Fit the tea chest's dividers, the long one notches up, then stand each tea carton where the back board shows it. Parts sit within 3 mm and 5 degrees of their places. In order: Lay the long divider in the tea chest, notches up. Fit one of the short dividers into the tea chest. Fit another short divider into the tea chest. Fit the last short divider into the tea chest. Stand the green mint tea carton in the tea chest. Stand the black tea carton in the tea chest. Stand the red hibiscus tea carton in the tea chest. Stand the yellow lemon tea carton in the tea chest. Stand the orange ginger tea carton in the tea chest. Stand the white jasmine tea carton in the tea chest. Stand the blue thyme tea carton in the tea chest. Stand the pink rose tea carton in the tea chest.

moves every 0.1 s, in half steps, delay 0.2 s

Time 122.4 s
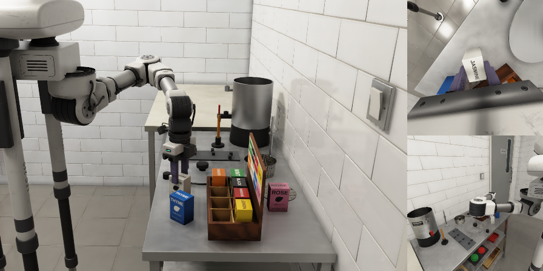C519 R485635526500600500553500585039e452564610

R500490500
R500478500
R502458500500506500500
R506440499500516500500
R519422494500538500500
R531414487500558500500e519486486
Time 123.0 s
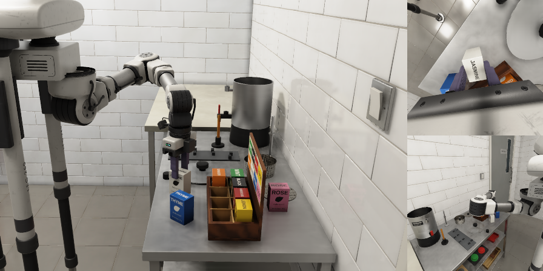C519 R486627526500600500557500582039e451560609

R550420478500570500500e538494475
R567434472500574502500
R579454467500572502500
R581472465500568500500
R575484469500558500500
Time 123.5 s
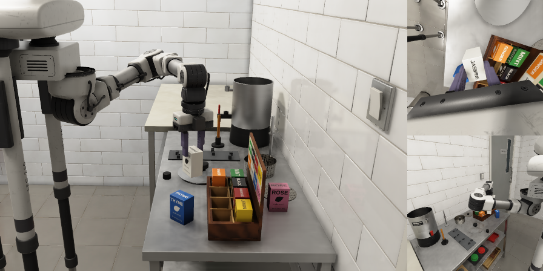C519 R499609521499600500593501538039e461558602

R567490472500548500500
R552498479500532500500
R537506485500518498500
R521516492
R508524497
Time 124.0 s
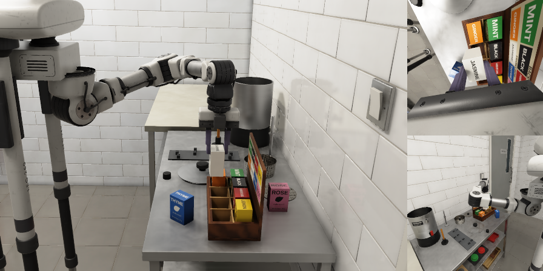C519 R514607514499600500600501502039e472560593

R502524498
R498518500
R498508500
hold
R500500500
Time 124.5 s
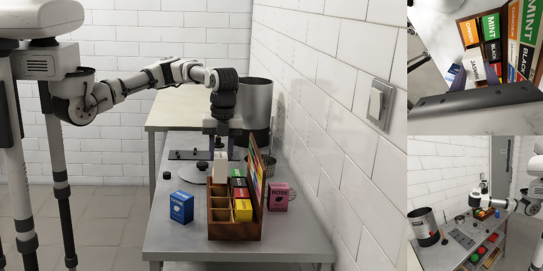C519 R515611514499600500600501502039e472562593

R500502500
hold
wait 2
R502508500
R502522500500502500500
R502542500
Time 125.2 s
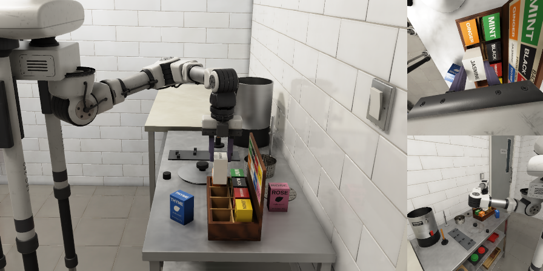C519 R515612514500600500600500502039e472562593

R500556498
R500558500
R500556500
R502552500
R502546500
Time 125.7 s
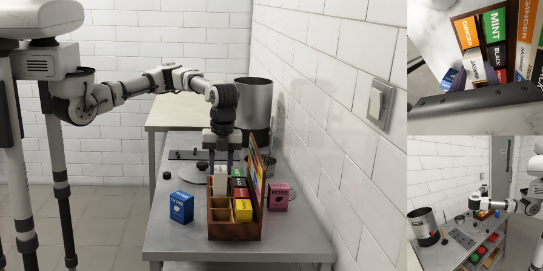C519 R516625514499600500600501501039e473568594

R500534500
R500522500500500500509
R500510500
hold
hold
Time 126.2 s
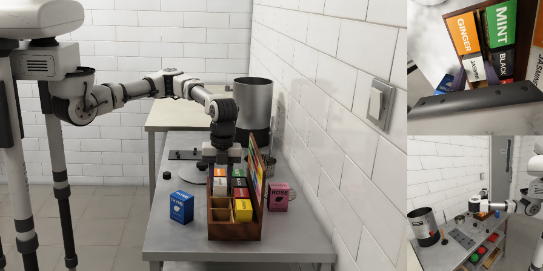C519 R516632514499600500600501501039e473572594

hold
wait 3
R500490500
R500478500
R500466500
R496462498500498500500
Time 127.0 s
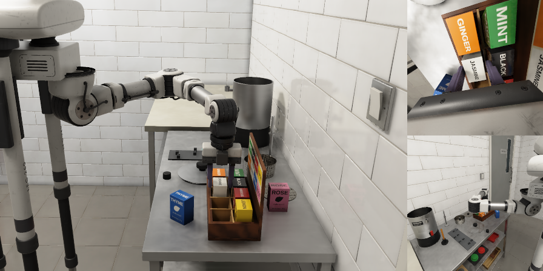C519 R516632514499600500600501501048e473571594

R483464488500492500500
R470472479500482500500
R462480475500472500500
R462486475500464500500
R462490475500462500500e505492494
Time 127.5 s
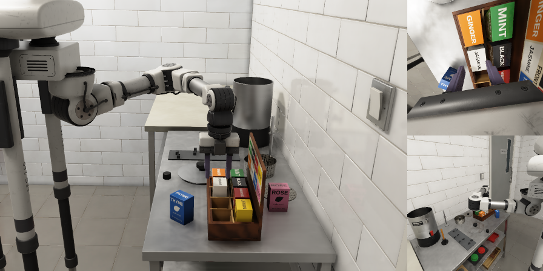C519 R512623511500600500600500509048e473566593

R462494475500462500507
R460496474500462500500
R462496475500460500500
R460496472500460500500
R460496472500462500500
